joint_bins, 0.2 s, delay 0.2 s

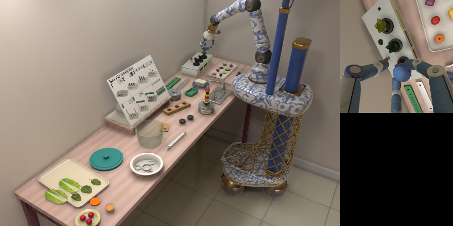R joints 0 15 -10 111 -7 33 -131, 546 -102 1077, 35 -17 -92, -55 76 -35, 33, tips 0 -24 146, 21 12 146, -22 12 147. Torso joints 591. Base. Camera -566 2096 2074, 46 -70 -55, -84 -55 0

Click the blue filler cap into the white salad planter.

132 158 126 94 122 134 128 33 128 128 128 127 128 128 128 128 128 128 128 128 128
